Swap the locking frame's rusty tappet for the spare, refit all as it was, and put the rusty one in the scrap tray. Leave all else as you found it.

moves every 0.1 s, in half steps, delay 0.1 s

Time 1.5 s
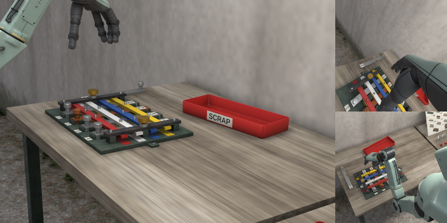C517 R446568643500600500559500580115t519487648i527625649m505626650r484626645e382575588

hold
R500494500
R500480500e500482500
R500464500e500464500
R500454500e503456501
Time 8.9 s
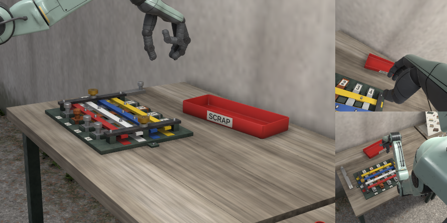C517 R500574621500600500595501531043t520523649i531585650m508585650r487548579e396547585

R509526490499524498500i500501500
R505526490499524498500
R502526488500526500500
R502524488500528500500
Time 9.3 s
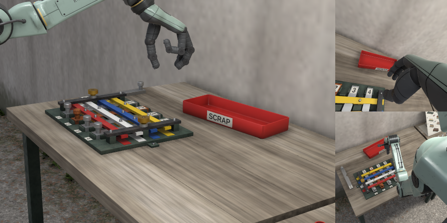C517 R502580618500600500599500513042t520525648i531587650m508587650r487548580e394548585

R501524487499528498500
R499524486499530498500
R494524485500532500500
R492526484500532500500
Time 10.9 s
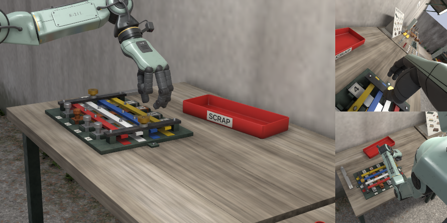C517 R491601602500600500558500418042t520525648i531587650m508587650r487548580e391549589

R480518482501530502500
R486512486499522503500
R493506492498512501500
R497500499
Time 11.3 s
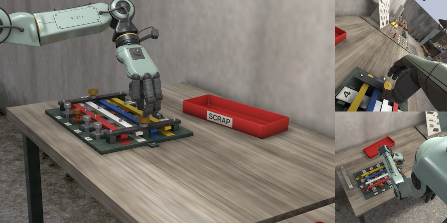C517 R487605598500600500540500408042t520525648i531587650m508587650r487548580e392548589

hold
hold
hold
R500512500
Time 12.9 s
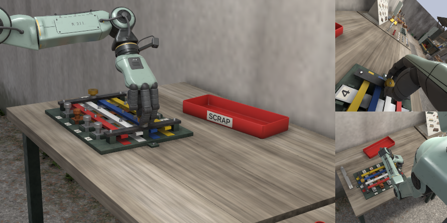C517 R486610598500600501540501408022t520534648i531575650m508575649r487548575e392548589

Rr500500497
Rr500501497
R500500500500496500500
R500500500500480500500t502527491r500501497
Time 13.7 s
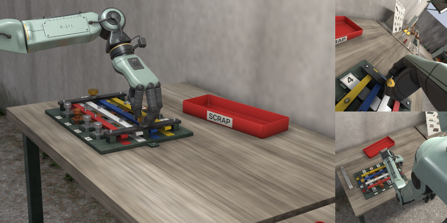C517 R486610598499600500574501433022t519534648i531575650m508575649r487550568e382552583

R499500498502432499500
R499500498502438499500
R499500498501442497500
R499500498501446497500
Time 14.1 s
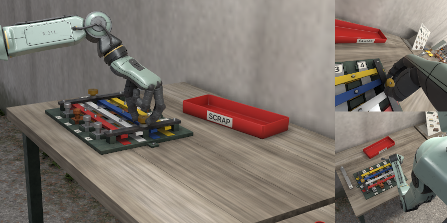C517 R486610598499600500595501470022t519534648i531575650m508575649r487551567e375554579

R500500500500448500500
R502500499500448500500
R501500497502448499500
R501500497502448499500
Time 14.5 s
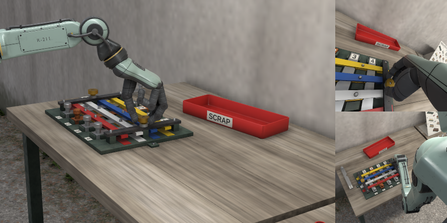C517 R486610598500600500599500516022t520534648i531575650m508575649r487551567e372555576

R502500499500448500500
R502500499500446500500
R501502497502444499500
R501502497503442501500
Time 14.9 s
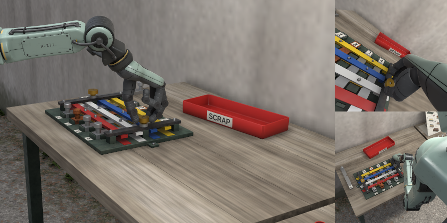C517 R486610598500600500587500550022t520534648i531575650m508575649r487551567e376554575

R502500499501440502500
R502502499501434502500
R502502499501432502500
R502500499500442500500
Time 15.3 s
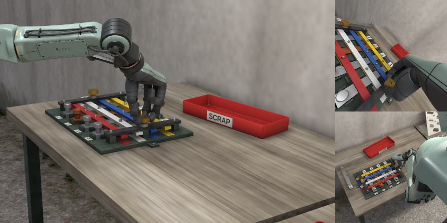C517 R486610598500600500548500588022t520534648i531575650m508575649r487551567e390550572

R502500499501454502500
R502500499501474502500
hold
hold
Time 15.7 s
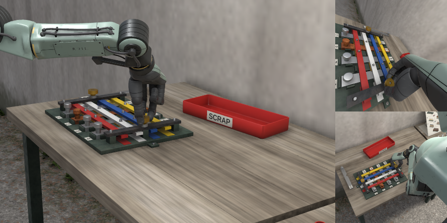C517 R486610598500600501528499596022t520534648i531575650m508575649r487551567e397548571

R500500500500500500500
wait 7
Rt501524493i497487496m500489496r500501500
Rt500511497i499494498m500495498
Rt501500500i501500500m499500500r500499500
Rt500499500m500501500r500499500
Ri500501500
Rt500500499m500501500
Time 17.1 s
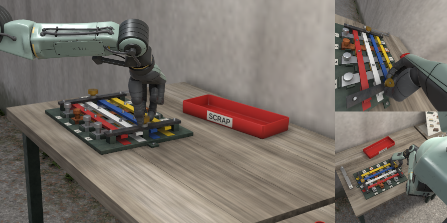C517 R486610598501600501528499596026t520532648i532577650m508577650r487551567e397548571

Rt500499500i499502500m500502500
Rt500495500i499507500m500506500r500500502
Rt500492501i499509500m500508500r500499506
Rt500495500i500506500r500497508
Rt500499500i500502500m501503500r500498508
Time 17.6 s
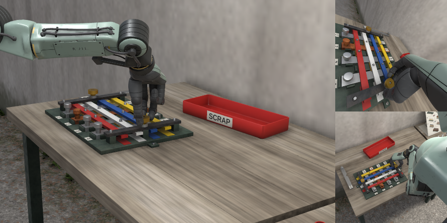C517 R486610598500600501528499596041t520526649i531586650m507585650r487549573e397548571

Rr500500506
hold
Rr500500502
Rt499500500
hold
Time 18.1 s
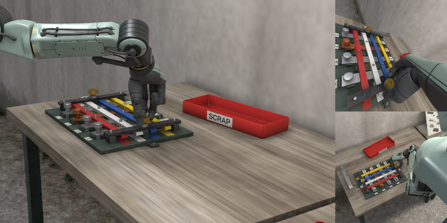C517 R486610598500600501528499596040t519526648i531586650m508586650r487548580e397548571

hold
R496498489499502503500
R491498478497504503500
R480500488498508501500
R467500502500510500500
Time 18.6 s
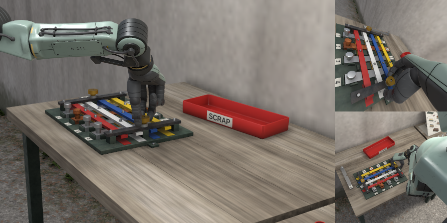C517 R484610596499600500531500595043t519526648i531587650m508590651r487548580e394549571

R458500502500512500500m500496499
R458500493498516501500m500493499
R469502480498520501500m500491498
R481502473500520500500m499490498
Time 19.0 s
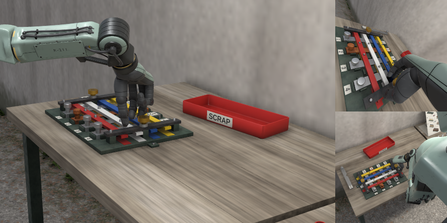C517 R476610595499600499542501591043t519526648i531586650m509591651r487548580e383552571

R496500469500522500500m499490498
R510500470500524500500m498492498
R524498473499524498500m498493498
R535500473497526499500
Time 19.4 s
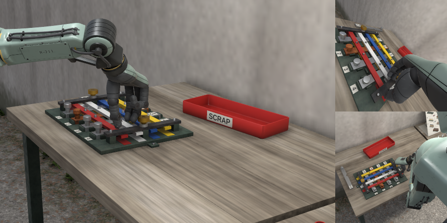C517 R475609590500600500555500584037t519526649i531586650m510578647r487548580e379553571

R536506477498526501500m498502501
R528506483498524501500m498505502
R525504488498524501500m498505502
R527504498498522501500i500506501m500505501
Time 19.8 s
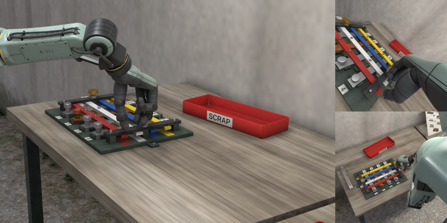C517 R481609586499600500569500573035t519526649i531580649m507582649r487548580e380553570

R528504511498522501500i500508501
R524502523497522499500i500510501m501502500
R514502535497522499500i501512502
R502502544500522500500i502512502
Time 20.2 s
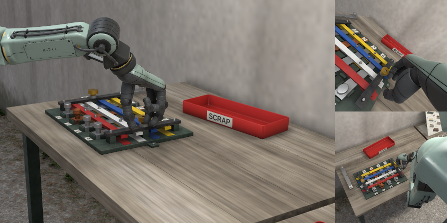C517 R486609588499600499580501560039t519526649i529584649m508586649r487548580e380553572

R485502544500520500500i502509501
R475502540500520500500i502503500
R476498537499520498500i501499500
R480500536500520500500i500495500
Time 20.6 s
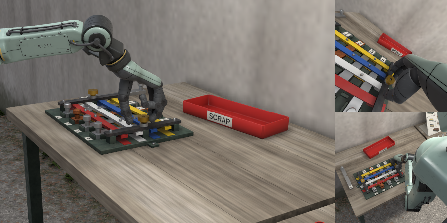C517 R483609597500600499589501546046t519526648i531592651m507590650r487548580e373555574

R475502534500520500500i499494499m501495499
R466502524500522500500i499495499m501493499
R461502511500522500500m501491499
R464500497500520500500m500490498
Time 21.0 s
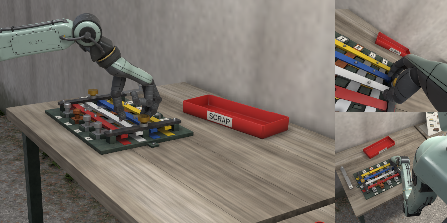C517 R478609603500600500594500533044t519526648i531587650m509592651r487548580e368555575

R474502484500520500500m499489498
R485502474501522502500m498492498
R496502469499522503500
R505504470498524501500
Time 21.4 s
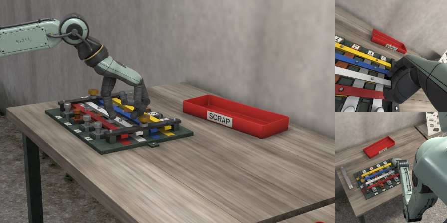C517 R473609599500600500599500517037t519526649i530586650m508578648r487548580e360556574

R505504470498524501500m499504501
R503506471499522503500m499506502
R510504470499522503500i500503501m500506502
R518504474501522502500i500506502
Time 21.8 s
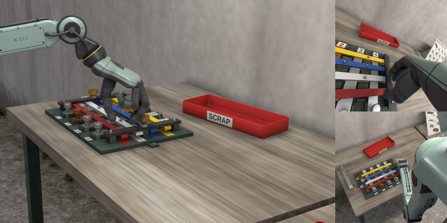C517 R474609593500600500600500500036t519527649i530580649m507583650r487548580e360556574

R528504485500522500500i500508502
R534504499498522501500i500510502
R534502517498522501500i501512502
R533500528498522501500i502513502
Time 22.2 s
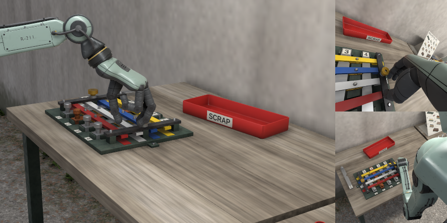C517 R479609591499600500599501483039t519527649i529583650m508585650r487548580e365556575

R524500540500520500500
R514502546500520500500i503503500
R511500545500520500500i502498499
R512498541500520500500i500496499
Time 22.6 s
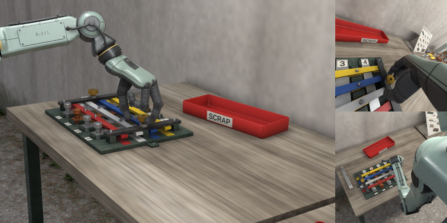C517 R484609600500600499594500467046t519526648i532592651m507590651r487548580e372555579

R505500541500520500500i499494499m501495498
R495500541500520500500m501492498
R483500533501520502500m501491497
R476500520501520502500m500489497
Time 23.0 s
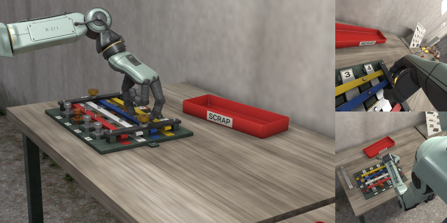C517 R484609608500600500588500453043t519526648i531586650m509591651r487548580e377554583

R470500505500522500500m499490497
R472502494500522500500m499495499
R477504481499522503500m499498500
R482504475499522503500m499503502
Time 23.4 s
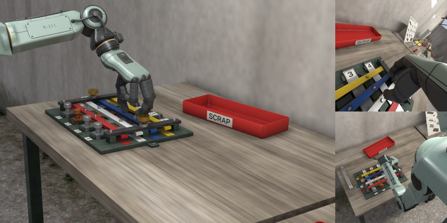C517 R478609608500600499580499440036t519526649i531586650m509577647r487548580e375554583

R483504472501522502500m499506503
R481504479501522502500m499508503
R475506486499522503500m499507502
R475504491499522503500m500503500
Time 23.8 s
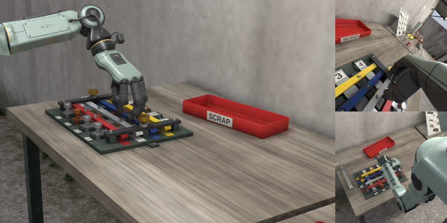C517 R474609605500600499569499427039t519527649i531584649m507585650r487548580e374554583

R490502474501520502500i499503501
R510500455501518502500i500501500m501500500
R529500454501514502500
R543500468500510500500i500499500
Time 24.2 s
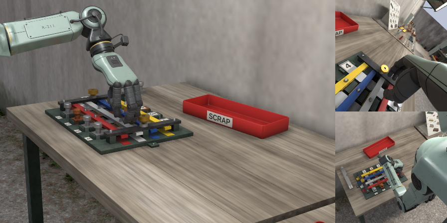C517 R475609597499600500558500419040t519526648i531586650m508586650r487548580e376554583

R548500490500508500500
R543500507
R529500512
R516500509
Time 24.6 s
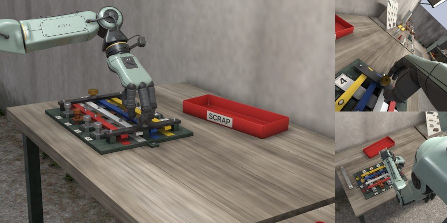C517 R484610597499600500555501417040t519526648i531586650m508586650r487548580e385551586

R514500508
R511502506
R509502505
R503500503
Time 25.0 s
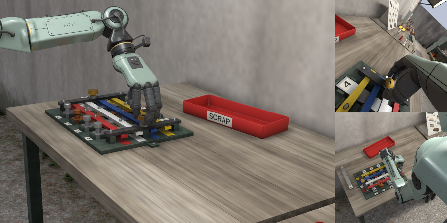C517 R486610598499600500555500417040t519526648i531586650m508586650r487548580e388550587

hold
hold
hold
hold
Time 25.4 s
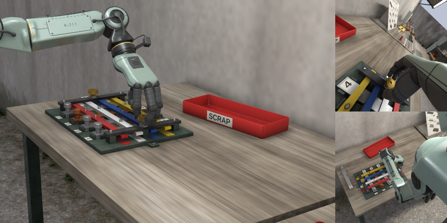C517 R486610598499600500555500417040t519526648i531586650m508586650r487548580e388550587

hold
R500500500500502500500
R499498498499502498500t500501500i500498500m500498500
Rt500505500i500495500m500494500
R500498500t500508500i500492500m500491500
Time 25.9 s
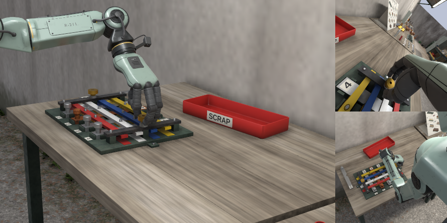C517 R486609598500600500555500416038t519527648i531584650m508585650r487548580e387550587

Rt500510500i500490500m500490500
Rt500511500i500495500m500494500
Rt501500500i500499500m500499500
Rt501509497i499496498m500495497r500500499
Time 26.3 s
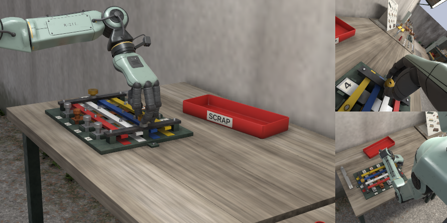C517 R486609598500600500555500416025t519533650i531577650m508577651r487548580e387550587

Rt502518494i499491497m499490495r500500496
R500502500500498500500t502526491i498488496m499488494
R500500500500484500500m499489495r500500496
R502500499500466500500i498488496m500488495r500500497
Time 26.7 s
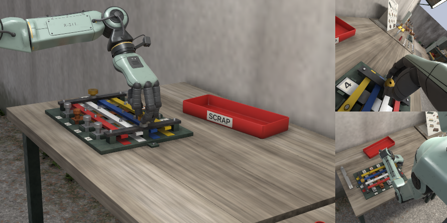C517 R486609598500600500557500418022t520535648i531576650m508576649r487548576e386551586

R501500497500452500500r500500497
R499500498500442500500m500488496r500501497
R500500500502438499500
R502500499502438499500r500501497
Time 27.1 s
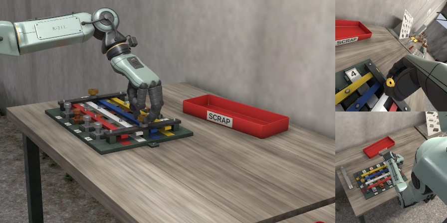C517 R486609598499600499580500440022t520535648i531576649m508576649r487549572e379553582

R500500500500446500500
R500500500499460498500r500501497
R502500499502478499500
hold
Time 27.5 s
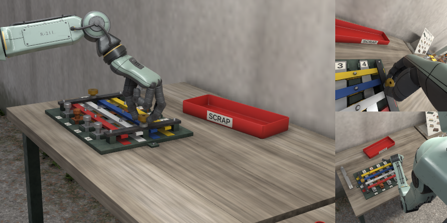C517 R486609598500600499598500479022t520534648i531576649m508576650r487550568e373555578

Rr500502499
hold
R500496500
R500482500
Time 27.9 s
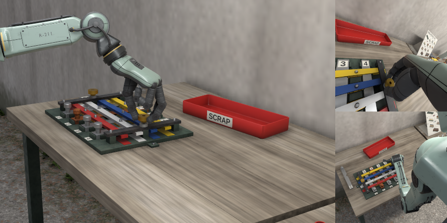C517 R486609598500600500598500480022t520534648i531576649m508575650r487552567e373555578

R500468500
R500458500
R500456500
R507474502
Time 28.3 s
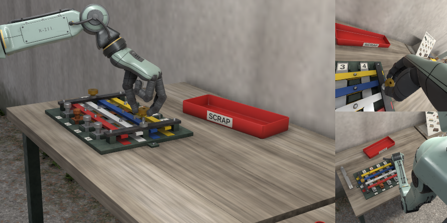C517 R486602598500600500598500480022t520535648i531576649m508576650r487552567e374554578

R518498502500498500500
R539518502500496500500
R562528504500494500500
R579536505500494500500
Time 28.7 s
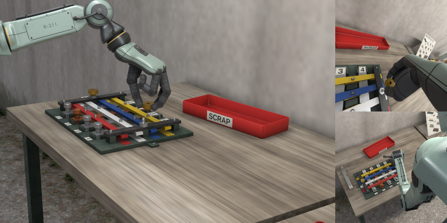C517 R491602598500600500598500481022t520535648i531576649m508576650r487552567e378554579

R591542507500494500500
R588540506499492498500
R581536505499492498500
R572532504501494497500t501524493
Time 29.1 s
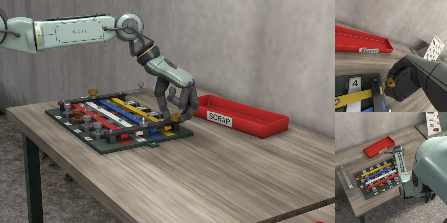C517 R512612600499600500599501487022t520535648i531576649m508576650r487552567e400546582

R562526506501496497500
R555524504501496497500
R553524503499496498500
R546520503499496498500
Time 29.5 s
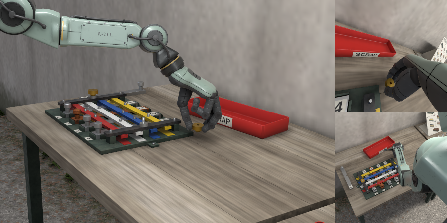C517 R524617601499600500600501491022t519534648i531576649m508576650r487552567e412539584

R536516503t500519495i499491498m499491496
R520516501t500506499i500497500m500497499
R504514500t500499500i500501500m501500500
R498508501m500501500
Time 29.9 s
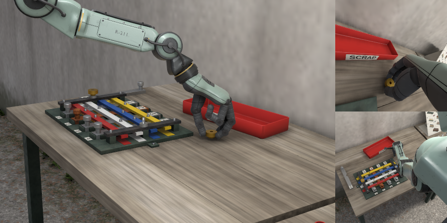C517 R532622601499600500600501493024t519533649i531576650m508576650r487552567e424529585

Rm500501500
R500502500t500500499i500501500
R500502500500498500500t500498500i500503500m500503500
Rt500494500i500508500m500509500r500498503
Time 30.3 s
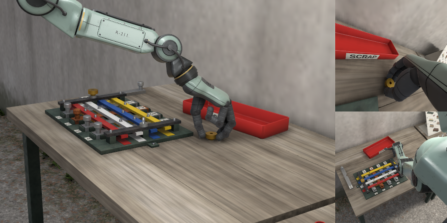C517 R532623601500600500600500493027t519532648i531578650m508578650r487552567e425529585

Rt500493500m500510499r500497507
Rt500493500m500506499r500497508
R500498500m500501500r500499507
R500482500r500500505
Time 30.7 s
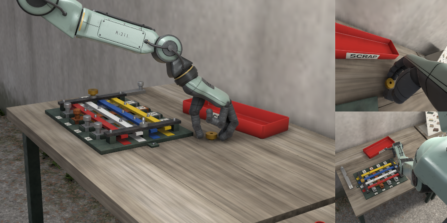C517 R532623601500600500600500493043t519524648i531585650m508587649r487549575e424530585

R498464501t500501500i500501500r500500504
R490452506500504500500
R480446514500506500500
R462454528500508500500t500501500
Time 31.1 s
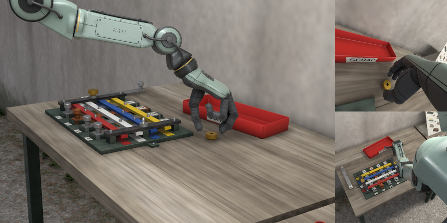C517 R530614602500600500600500491043t519525648i531586650m508586650r487549580e417536585

R440472545500512500500
R425486555500516500500
R419492562501518502500
R415494563499520503500
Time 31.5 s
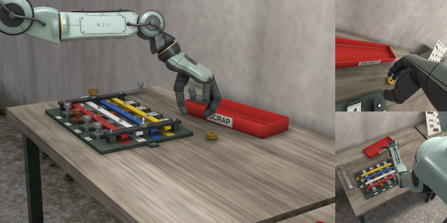C517 R517608612501600500598499481042t519525648i531586650m508586650r487549580e402544588

R413494564498520501500
R413494564500520500500
R415494563501520502500
R415494563501518502500
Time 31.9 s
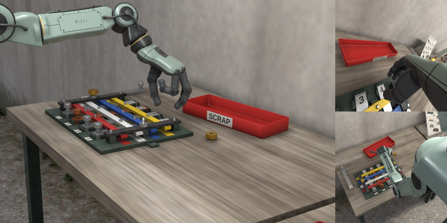C517 R498606626501600500594499466042t519525648i531586650m508586650r487549580e390549592

R415492563499518503500
R413494564499520503500
R414494566501520502500
R414494566501518502500
